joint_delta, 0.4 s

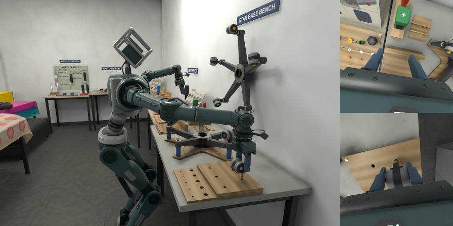R joints 76 65 -79 52 -93 81 -14, 492 -595 82, 6 -1 -100, 0 -100 1, 50. L joints 110 65 -92 106 -88 91 -139, 476 322 276, 28 0 -96, 0 -100 0, 64. Torso joints 344. Base. Camera 29 -1299 500, 19 95 -23, 98 -20 0

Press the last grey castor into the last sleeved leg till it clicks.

R585541523587481610439490 L500500500501500500500500
